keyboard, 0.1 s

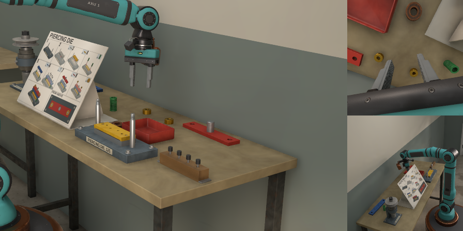R -100 455 1952, -3 99 -11, -96 0 27, 49. Base. Camera 590, 1 28 96, 100 -3 0

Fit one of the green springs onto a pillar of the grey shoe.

> a14 r2 w17 k2 e4 j1
